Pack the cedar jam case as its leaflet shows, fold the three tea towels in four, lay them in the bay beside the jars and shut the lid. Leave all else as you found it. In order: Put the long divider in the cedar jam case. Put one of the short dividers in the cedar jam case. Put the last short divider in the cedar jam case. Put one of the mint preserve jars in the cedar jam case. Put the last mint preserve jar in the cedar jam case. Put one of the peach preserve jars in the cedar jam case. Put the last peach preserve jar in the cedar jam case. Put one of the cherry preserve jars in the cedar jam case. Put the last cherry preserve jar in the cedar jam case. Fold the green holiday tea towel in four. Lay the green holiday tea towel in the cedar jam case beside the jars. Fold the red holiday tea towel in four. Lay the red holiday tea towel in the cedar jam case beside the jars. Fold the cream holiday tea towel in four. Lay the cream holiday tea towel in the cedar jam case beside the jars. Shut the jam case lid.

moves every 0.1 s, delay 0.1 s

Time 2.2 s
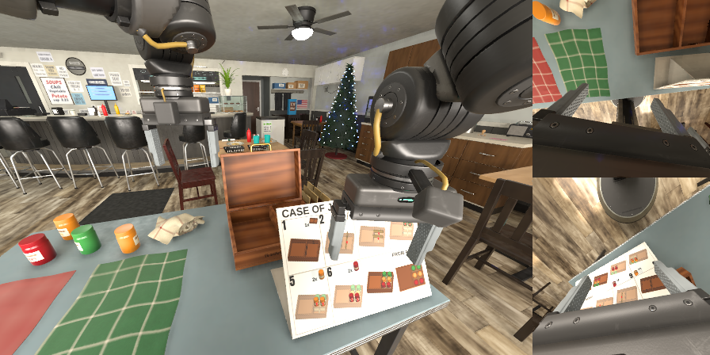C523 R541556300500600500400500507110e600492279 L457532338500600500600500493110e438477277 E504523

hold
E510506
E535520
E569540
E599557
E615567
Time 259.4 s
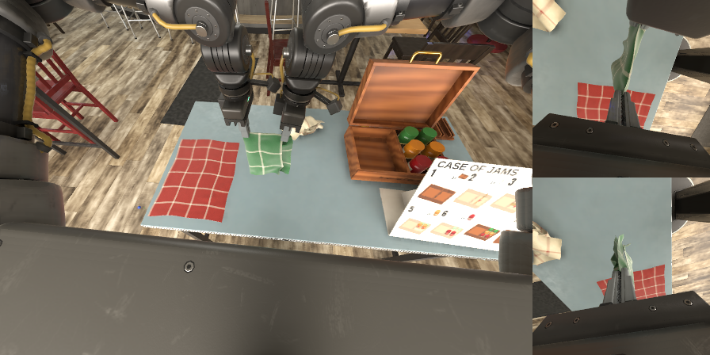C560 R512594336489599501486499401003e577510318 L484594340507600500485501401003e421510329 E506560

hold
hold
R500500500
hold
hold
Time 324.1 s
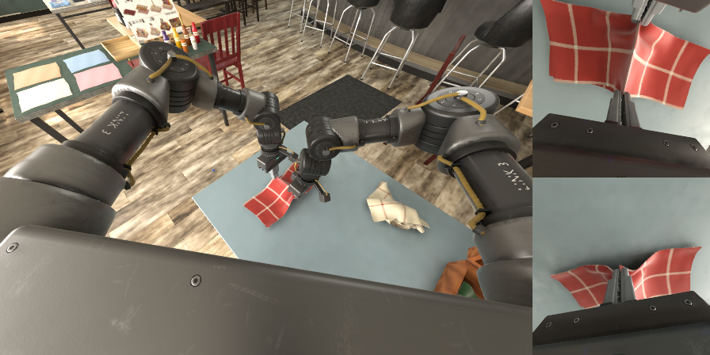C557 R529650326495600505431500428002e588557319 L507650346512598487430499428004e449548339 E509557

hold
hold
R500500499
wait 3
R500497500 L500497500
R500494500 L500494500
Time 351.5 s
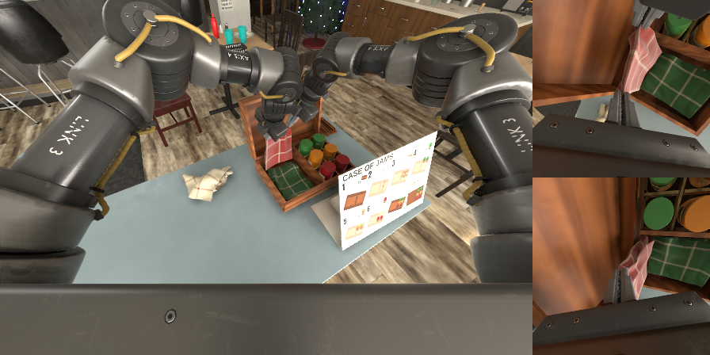C554 R521614395470593523562537431002e576533329 L499614376489591539562537431004e457527324 E500554

R502511495 L503511496500501500500
R504508492500501500500 L504508493
R507505488500502500500 L506506489499502500500
R508504486499502500500 L507504487
R509503485499502499500 L507503486499502499500
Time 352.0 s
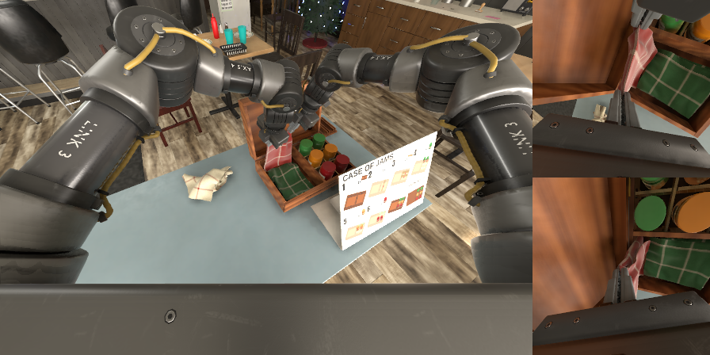C554 R523619391471593523561537430002e581534328 L501619372490592538560536429004e458530324 E500554

R508503484499502499500e514494496 L507504486500502499500
R508504484 L506504486499502499500
R508505484499502500500 L507505486499502499500
R509506484499503499500 L507506486499502500500
R509507484499502499500 L508507485499502500500e503501499
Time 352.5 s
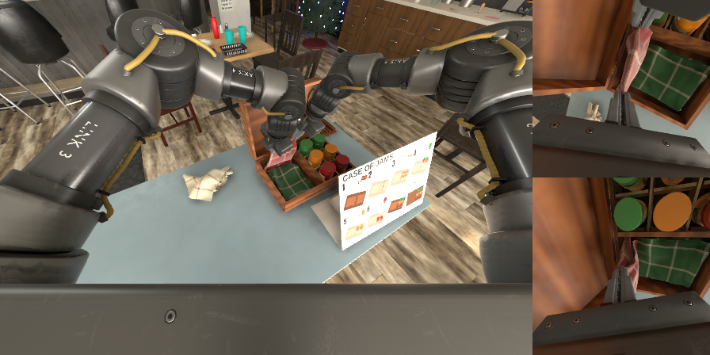C554 R528621383473593523558535427002e588533326 L505621365492592538558535427004e458531324 E500554

R509507484499502499500 L508507485499502499500e504500499
R509508483498502499500 L507507485499503499500
R509508483498502499500 L507507485499503499500
R508508484498502499500 L507508486498502499500
R509509485498503499500 L507509487498502499500
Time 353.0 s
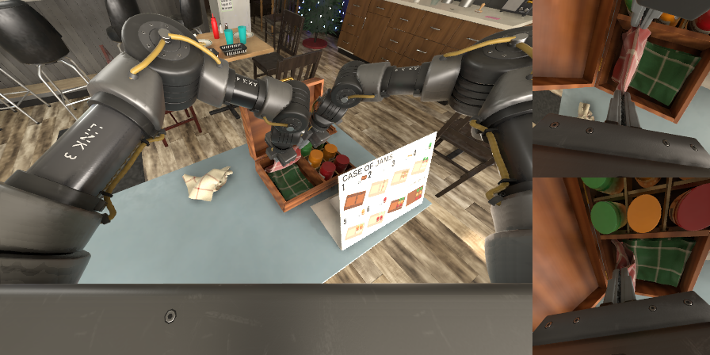C554 R532625375475594522556532424002e594534325 L509625358495593536556532423004e460532324 E500554

R508510485498503498500 L507511487497502498500
R508511485497502498500 L507512487497503498500
R507511486497502498500 L506511488497503498500
R507512486497502498500 L506511488498502498500
R507511487497502498500 L506510489498502498500
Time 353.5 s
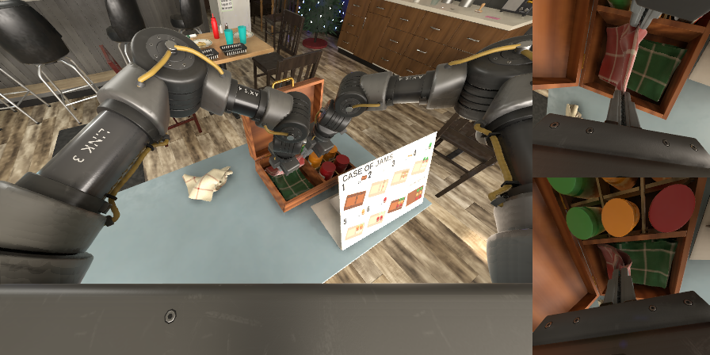C554 R537632367479596518554527420002e597537324 L513632351500595531553527420004e460536325 E500554

R506508490 L505508491498502499500
R504504494499501499500 L502504495
R501502497 L501502497
hold
hold
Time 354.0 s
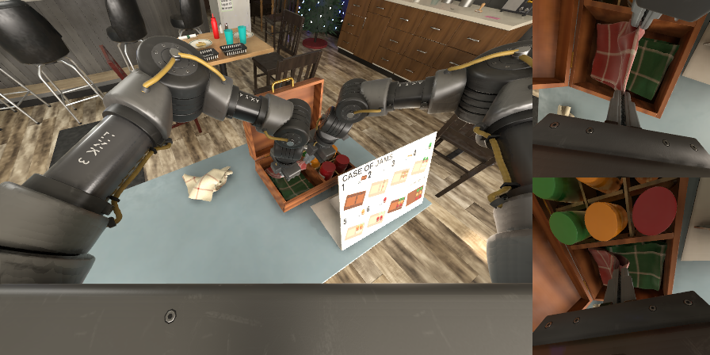C554 R538633365481597517553525419002e598538324 L514633349501595530552525418004e460538325 E500554

hold
R501502498 L500502499499500499500
R502504496499501500500 L501505497498501499500
R504508493497501499500 L503508494497501498500
R505511491496502498500 L504511492497501498500
R506514489496502497500e496504502 L505513490496501497500
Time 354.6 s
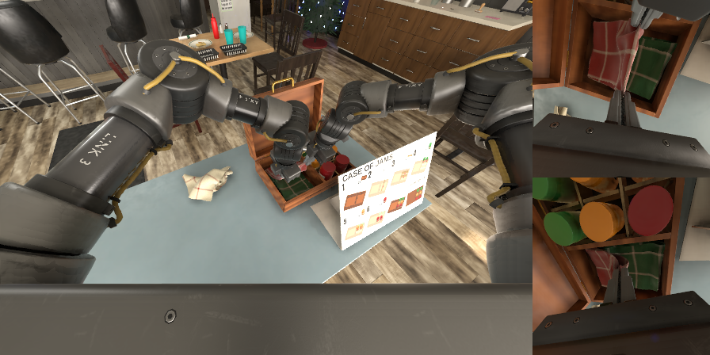C554 R539636362482597514552521417002e598539324 L515636347504596527552521417004e459540326 E500554

R506515488495502497500e496503502 L505515489495502497500
R506514488495501497500 L505515490495502497500
R506514488495501497500 L505515490496502497500
R505515490496501497500 L505515491496502498500e501509500
R505515491496501498500 L504515492496501498500
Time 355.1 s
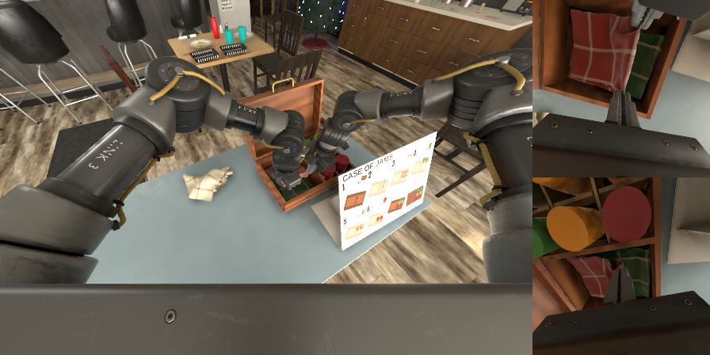C554 R542643357487599507551513415002e596542325 L518643343509598520550513415004e459546326 E500554

R504515492497501498500 L504514493496501498500
R504515493497501498500 L503514494496501498500
R503515494497501498500 L502514495497501498500
R503514494497501498500 L502514495497501498500
R502510495498501499500 L502511496
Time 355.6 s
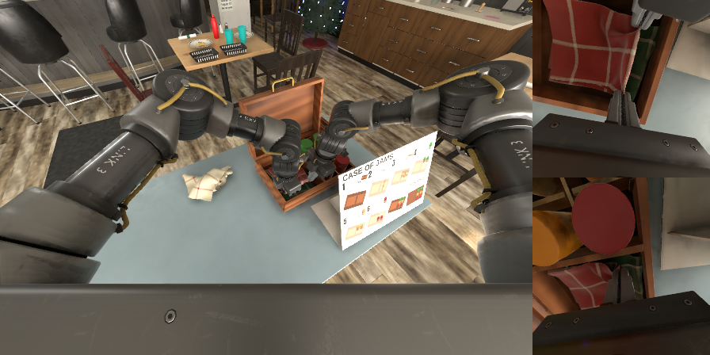C554 R544650353491600502550506413002e594547326 L519650340512598514549506413004e458552326 E500554

R501506497 L502507497499500499500
R501503499499500500500 L501503498
hold
hold
hold
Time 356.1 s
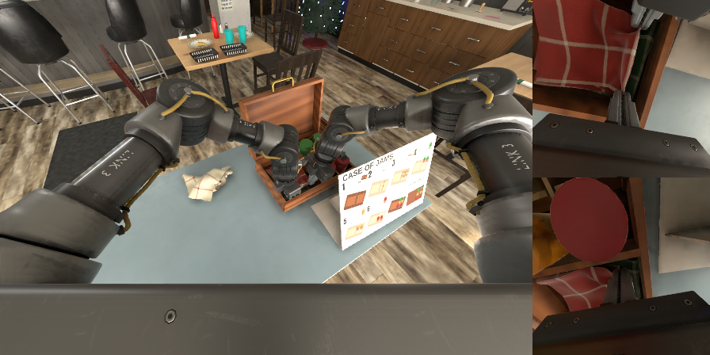C554 R545653352491600500549504413002e594548326 L520653339513598512549504413004e458554326 E500554

R500500500500500500504 L500500500499500500508
hold
R500500500500500500507 L500500500500500500510
L499499500500500500505
R499499500500500500497
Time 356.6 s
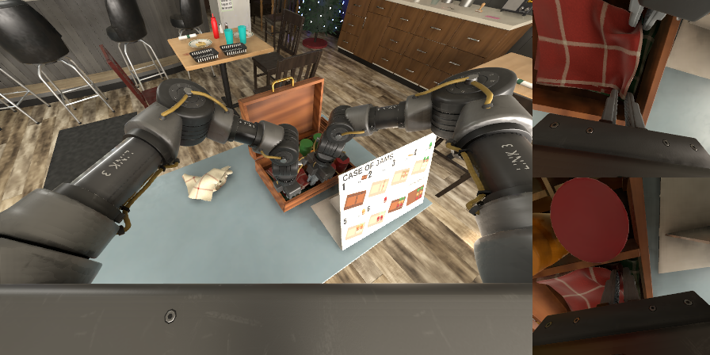C554 R545653352491600500549504413008e594548326 L520653339513598512549504413013e458554326 E500554

hold
L500500500500500500497
R500500500500500500507
L500500500500500500505
L500500500
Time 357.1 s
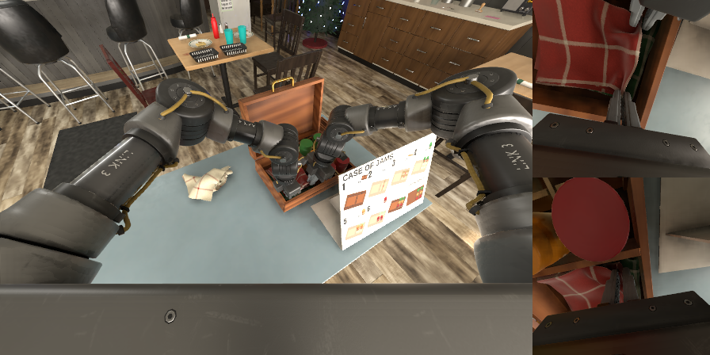C554 R545653353491600500549504413009e594548326 L520653339513598512549504413009e458554326 E500554

R500500500500500500505 L500500500501501500507
hold
L500500500500500500503
hold
R499499501 L499499501
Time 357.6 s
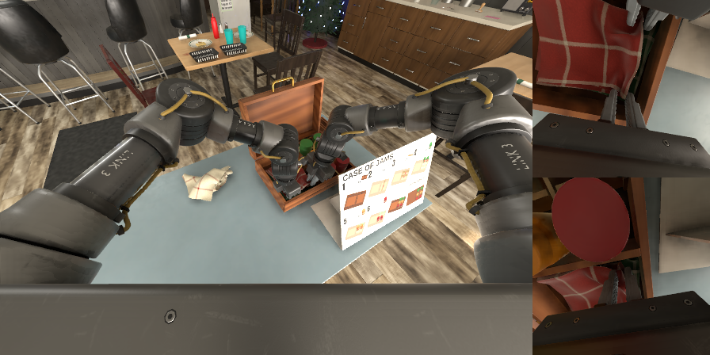C554 R545653353491600500549504413014e594548326 L520653339513598512549504413016e458554326 E500554

R499498501 L499498501
R500496500500500500503 L500496500
R500493499 L500493499
R500490500 L500490500
R500487500 L500487500
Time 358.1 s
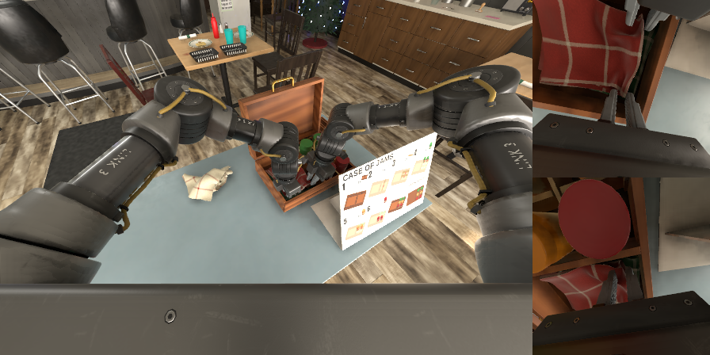C554 R545650353491600500549504413017e594547326 L519650339513598512549504413016e457552327 E500554

R500483500500500500504 L500483500500500500505
R499477501e501481499 L499477501e498480499
R499472501500500499506 L499472501500500500508
R499468501 L499468501
R499467501500500500506 L499467501500500500506
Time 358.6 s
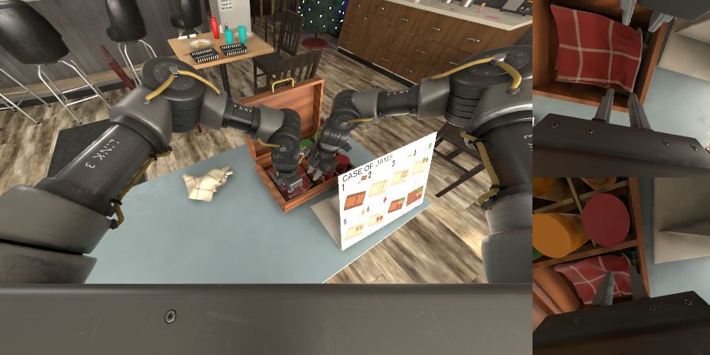C554 R544639353492600500549504413027e595538325 L519639339513598512548504413026e455543327 E500554

R499466502 L499466502
R499470502 L500470501500500500503
R500476501 L500476501
R499485500 L499486501
L500493500
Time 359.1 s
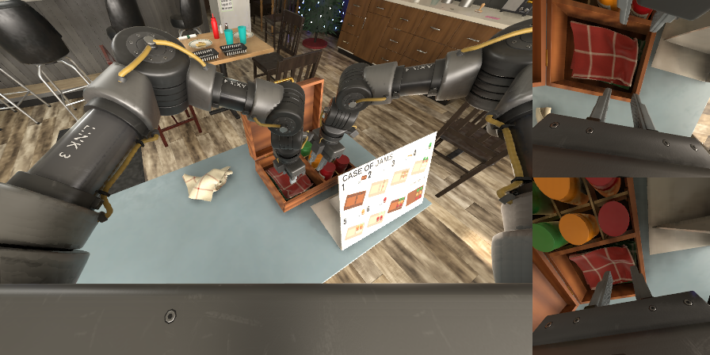C554 R544625354491600500549504413033e597530323 L519625340514598512549504413035e453534326 E500554

R500499500500500500503 L500499500
hold
hold
R500499500
hold
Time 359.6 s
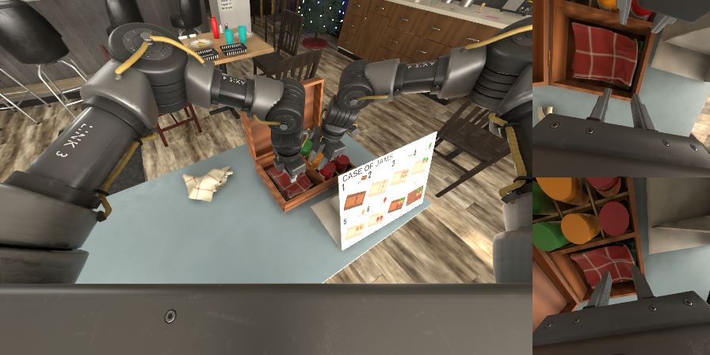C554 R544625354491600500549504413036e597529323 L519625340513598512549504413035e453534326 E500554

hold
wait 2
B500500507
B500500519
R498500500 L498499500 B500500533
B500500546
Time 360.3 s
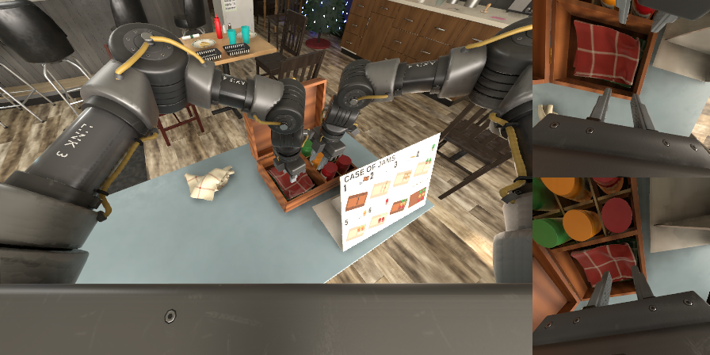C554 R544625354491600500549505413036e594529325 L519625340513598512549504413035e451534326 E500554

R497500501 B500500557
L498500500 B500500565
B500500571
R499500499 B500500576
L499500500 B500500576
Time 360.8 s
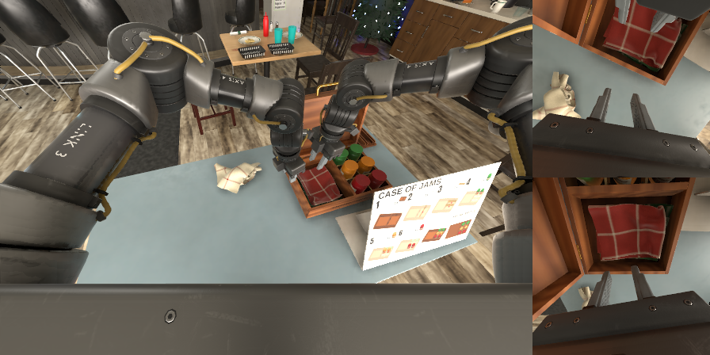C554 R544625354491600500549504413036e593529326 L519625340513598512549504413035e450534325 E500554

B500500574
B500500568
R501499499 B500500562
B500500553
B500500541
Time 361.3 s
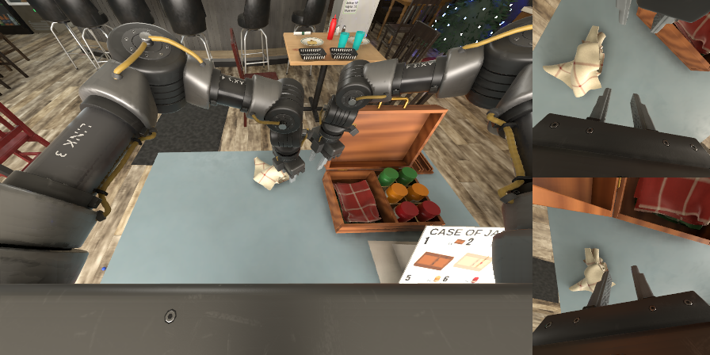C554 R544625354491600500549504413036e595529325 L519625340514598512549504413035e451534325 E500554

L501500499 B500500528
R502500500 L502500499 B500500515
R503500499 L503500499
hold
hold
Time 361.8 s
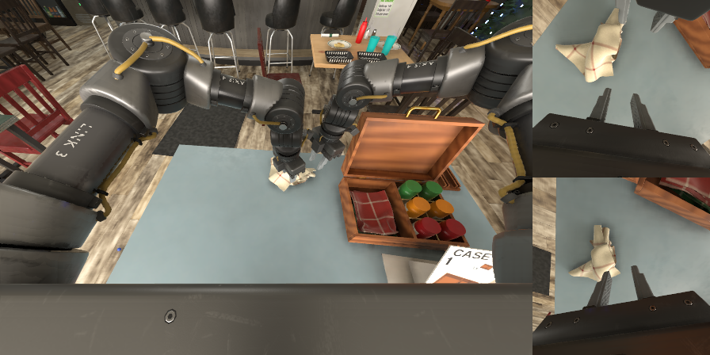C554 R544625354491600500549504413036e597529323 L519625340514598512549504413035e453534326 E500554

hold
hold
R500502502 L499502501500499500500
R501505504501499499500 L500505502499498500500
R503510508502499499500 L499509504498497501500
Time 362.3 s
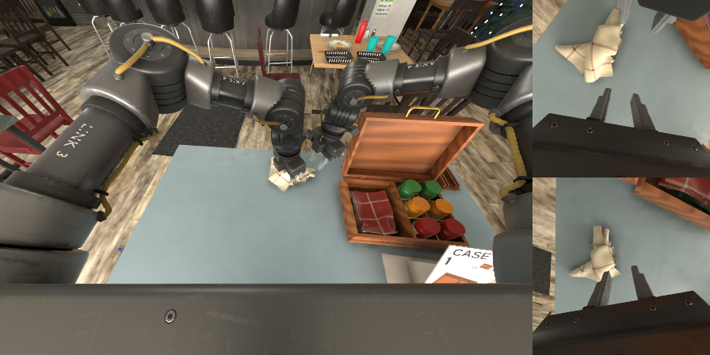C554 R544625354491600500549505413036e596530323 L519625340513598512549504413035e454535326 E500554

R503513512503498498503 L498513507498496502500
R504517516503498497500 L497518509497494502500
R503519518504498497500 L497521510497493502497
R504521519505498497500 L496523511497493503500
R505522519505497497500 L496523511497493503500
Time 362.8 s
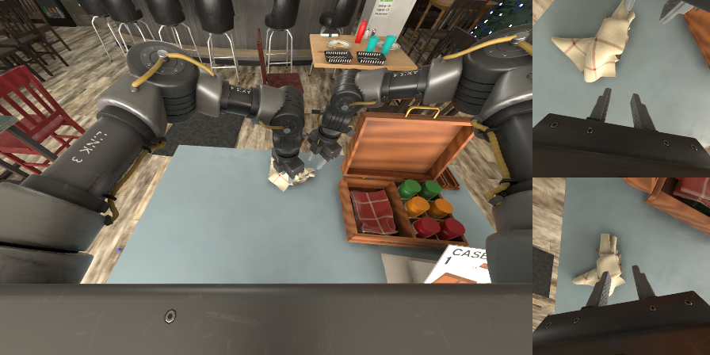C554 R546633362495600505552507415039e592535326 L518634344509599508557502418032e457542326 E500554

R505521518504497497500 L496522511496492503500
R505521516503498498500 L496522511497492503500
R504521514503499498500 L497522512497493502500
R505521510 L497522511497493502500
R504519507 L497519509497493502500
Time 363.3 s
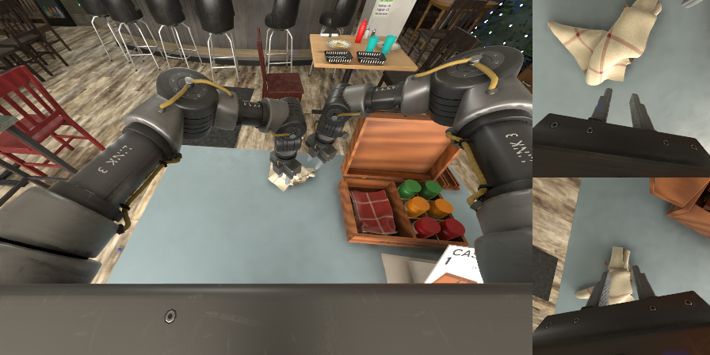C554 R548644370499599511556509418039e588544328 L516645350504600503567499426032e463552325 E500554

R504517505 L497516508498494503500
R503512503 L499511506
R502507501 L499507503500498501500
L499503501
R500501500
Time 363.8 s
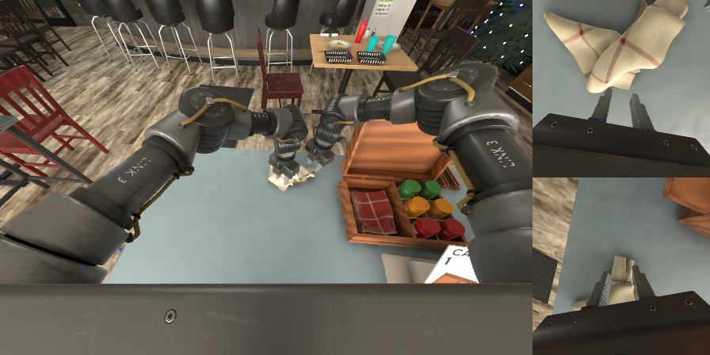C554 R550651372499599511556510418039e587548328 L515652353501600500573500431032e467557323 E500554

hold
hold
hold
R499502500499501499500 L500500501
R498506501498503498500 L500501501
R498510503497506497500 L500503500
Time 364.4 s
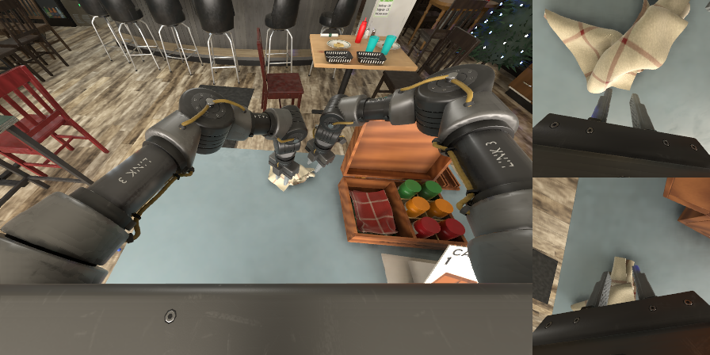C554 R550652372500599511555509417039e585549329 L515652354501600500573500431032e468557323 E500554

R499513504496507496500 L500503501
R499514503497506496500 L500504501
R499515501 L500504501
R500514501 L500504500
R500513500 L501503500
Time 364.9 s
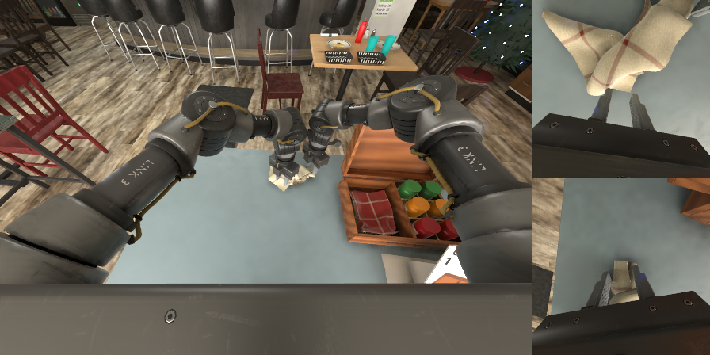C554 R549659373506600506548502412039e577555330 L515654354501600500573500431032e469558323 E500554

R500509500500500500500 L501503501
R500505500500500500496 L500503501
R500502501500500500493 L500504501
R499500501500500500491 L500504501
R499499501 L500503501
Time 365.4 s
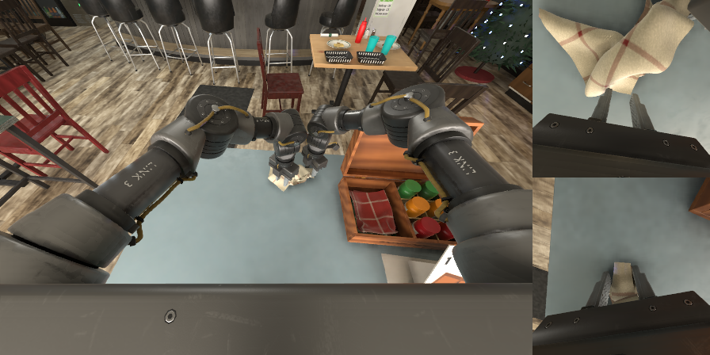C554 R549662374506600506548502412030e576558330 L515656355501600500573500431032e470560322 E500554

R499499501500500500493 L500503500
R499499502 L500503500
R499500502500500500496 L500504501
R499500502 L500504501
R498500502500500500495 L500504501
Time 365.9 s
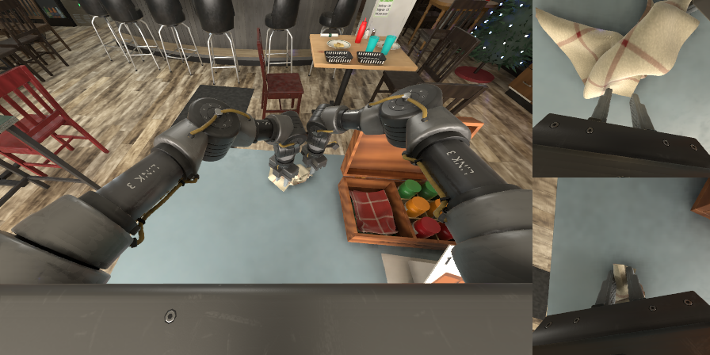C554 R549662375506600505548502412019e575558330 L515658355501600500573500431032e470562321 E500554

R498499502 L500503501
R499499502500500500495 L500503500
R499499502 L500503500
R499500502500500500495 L500503500
L500503500
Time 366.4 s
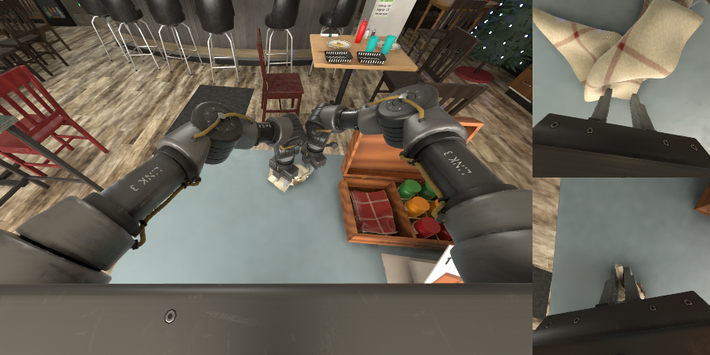C554 R548662376506600505548502412010e573558330 L515659355501600500573500431032e471563321 E500554

R499500501500500500495 L500503500
R499499501500500500495 L500503500
R499500501 L500503499
R500500501 L500504499
L500504500
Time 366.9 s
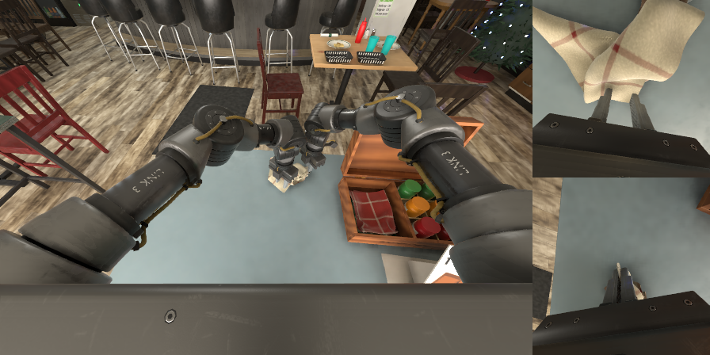C554 R547662376506600505548502412003e573558330 L515661355501600500573500431032e472564321 E500554

L501503500
L501503500
hold
L499502500
hold
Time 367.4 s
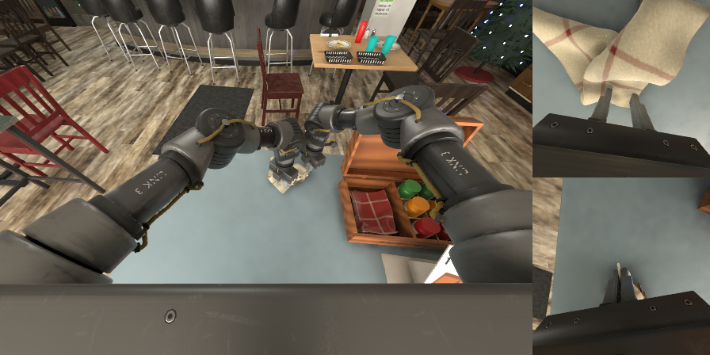C554 R548662376506600505548502412003e573558330 L515663355501600500573500431032e472565320 E500554

hold
L500500500500500500497
hold
hold
hold
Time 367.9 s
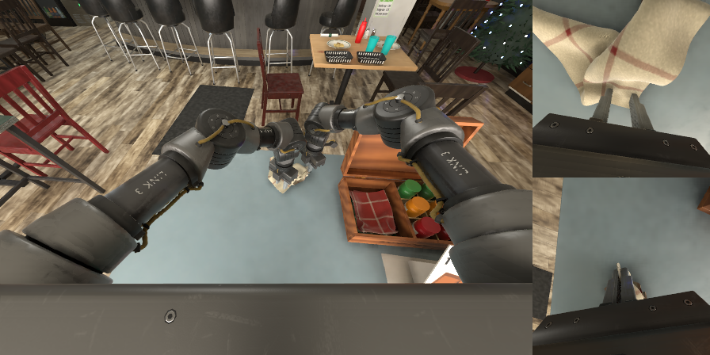C554 R548662376506600505548502412003e573558330 L515663355501600500573500431029e472566320 E500554

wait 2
L500501500
L500502500
L500503500
L500503500
L500503500
L500503499
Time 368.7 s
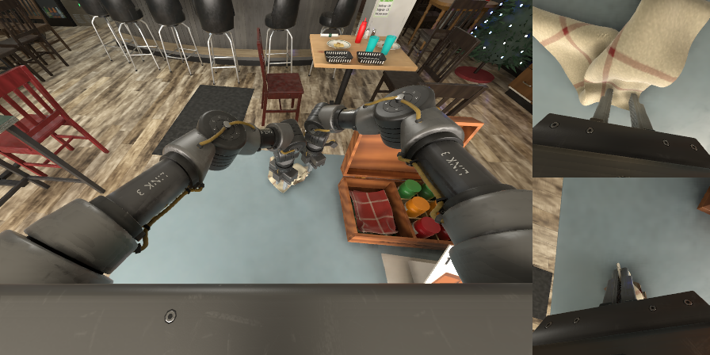C554 R548662376506600505548502412003e573558330 L515664355501600500573500431029e473567320 E500554

L500503499500500500503
hold
L499502500
L499502500499500500490
L498503501499500500490
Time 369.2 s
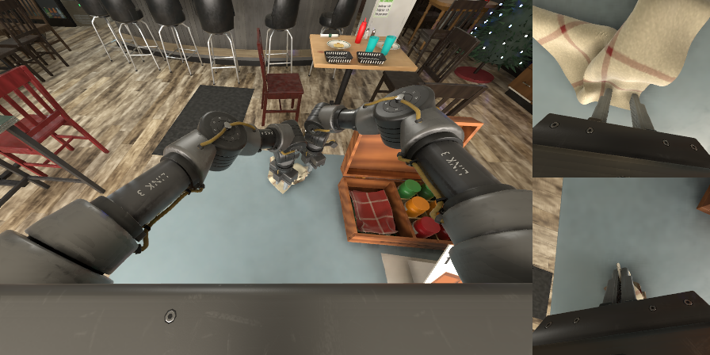C554 R548662377506600505548502412003e573558330 L515664355500600501573500431032e473567320 E500554

hold
L498502500499500500496
L499502500499500500490
L499503501
L499503501500500500497
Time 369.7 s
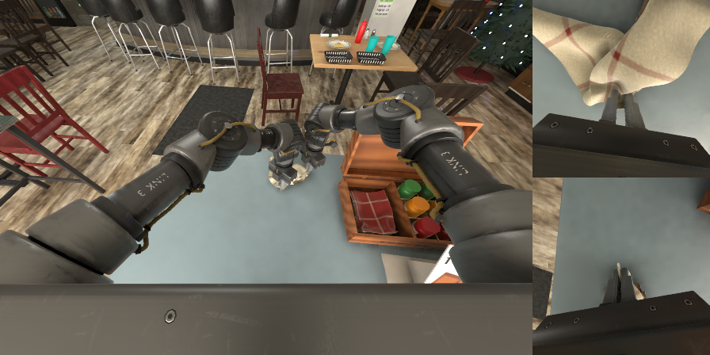C554 R548662376506600505548502412003e573558330 L515664356500600500573500431012e473567319 E500554

hold
L498502501500500500495
L498502501499500500495
L498503501
hold
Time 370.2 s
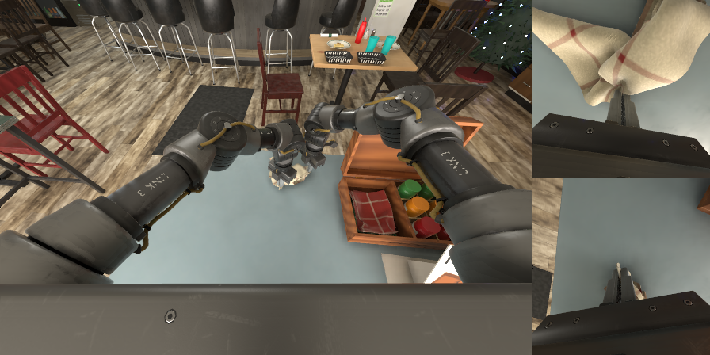C554 R548662376506600505548502412003e573558330 L514664357500600500573500431003e473567319 E500554

hold
hold
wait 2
R499498500 L498500500
R499495500 L498497499
R499491500 L497493499
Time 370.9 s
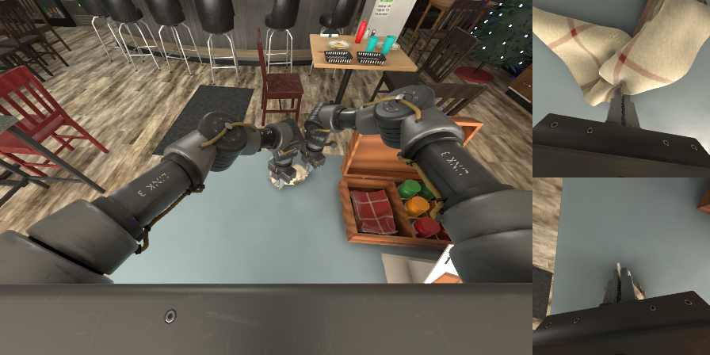C554 R547661376506600505548502412003e573558330 L514664357500600500573500431003e472566320 E500554

R499487499 L497487498
R499483497 L496482497
R499481497 L495480495
R498480497 L494479494500501500500
R497479497 L493478493500502500500
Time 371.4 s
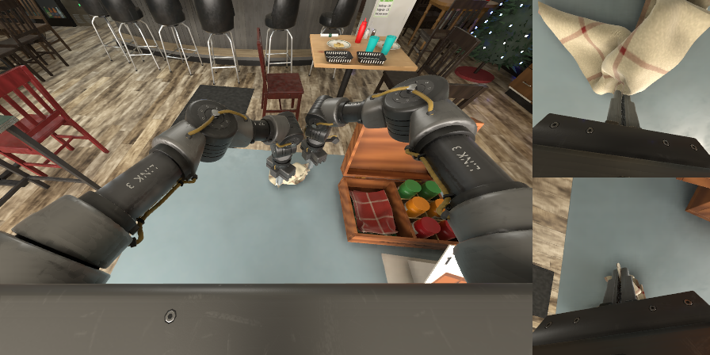C554 R547654376506600506548502412003e576552330 L512656355500600500573500431003e466560324 E500554

R497477497500499500500 L491477491500503500500
R498476495499498500500 L488476488499503500500
R497475494 L486475486499503501500
R496474494499498500500 L486474485499504501500e480476506
R496474494499498500500 L486474485499505501500
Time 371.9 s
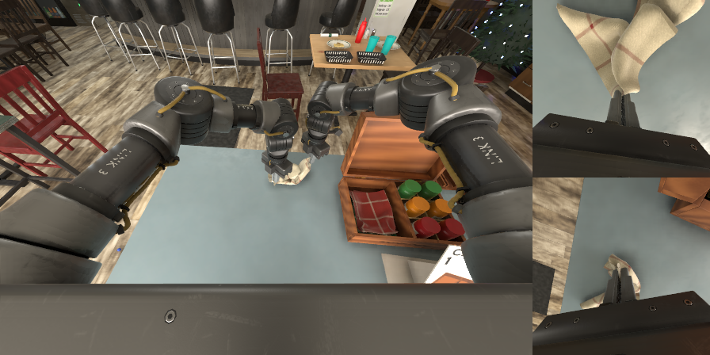C554 R546642373506600505550502413003e578543330 L506644349499600500569500428003e455549327 E500554

R496474494499498501500 L486474484499505501500e484472502
R496474493499498501500 L485475484499504501500e484472501
R496474493499498500500 L485475484499504501500e485474500
R496474493499498500500 L485474484498504501500e484475499
R495475494499498500500 L485474484498505501500e484479499
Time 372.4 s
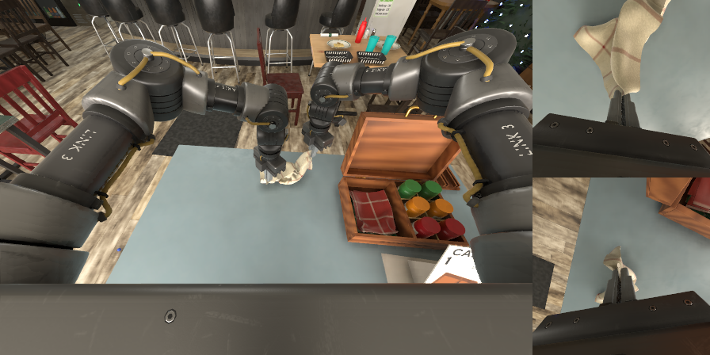C554 R543627370505600504553501415003e580533328 L498630341498600499563500422003e446536328 E500554

R496474494499498500500 L485474485499505501500e484478498
R496475493499498501500 L486475484499504501500e487470495
R495477492499498501500 L485477483499503501500e488471494
R494478491499498501500 L484478481499502501500
R492480489 L483481480499501501500
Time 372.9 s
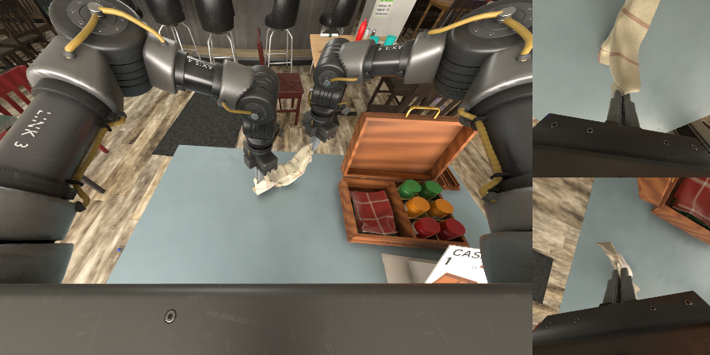C554 R541616367504600503556500417003e581525326 L492618333496600498558501418003e438523326 E500554

R490481488499499500500e499484495 L481482479499500501500
R490483487499499500500e497481494 L481484478
R490483486499499501500e497481494 L481484477499499501500
R490483486499499501500e499485495 L481484477
R490483486 L481484477498499501500
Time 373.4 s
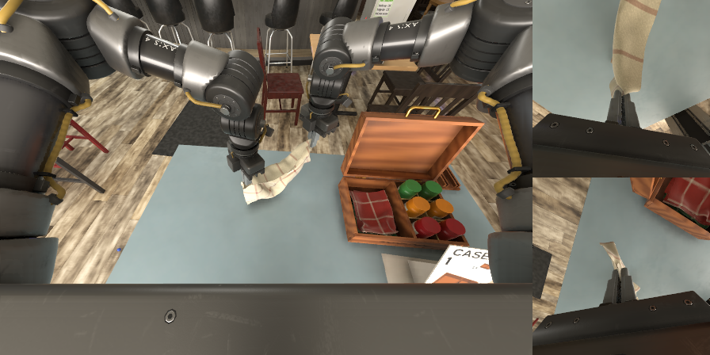C554 R537607360503600502557500418003e581516323 L482610322495600497558501418003e429516323 E500554

R490483486499499501500 L481485477
R489484486499499501500 L481485478499499501500
R489484487499498501500e497485494 L481484478499499501500
R489483486e495480492 L481484477
R490483486e495481492 L481484477499499501500
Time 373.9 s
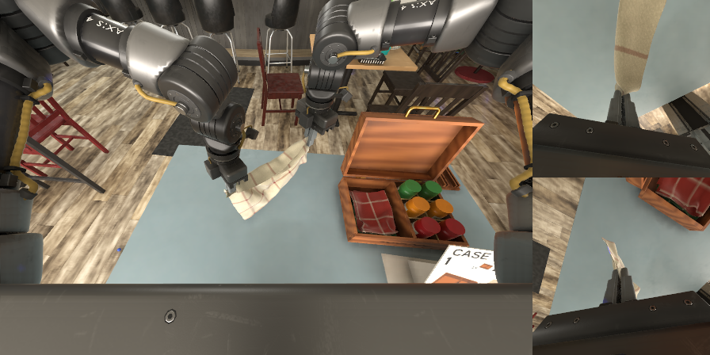C554 R531598353501600501559500419003e580509320 L473602310494600495559500419003e419510319 E500554

R490484486499499501500e497486493 L481485477
R491485488 L483486480499499501500
R492487490 L486488483
R494491493 L490491488499500501500
R497495495 L493495492
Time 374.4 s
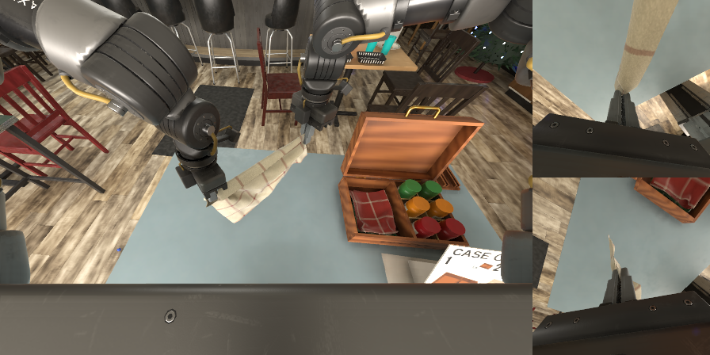C554 R527591347500600500560500420003e579504318 L464594300493600495560500420003e412503314 E500554

L497498496
hold
hold
hold
hold
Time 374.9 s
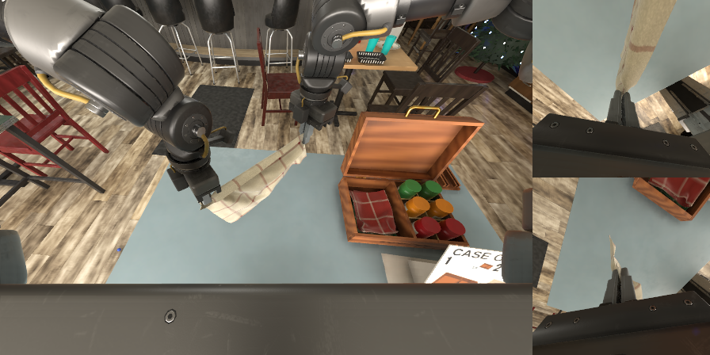C554 R526590346500600500560500420003e579503318 L463594299492600494560500420003e411503314 E500554

hold
hold
hold
hold
hold
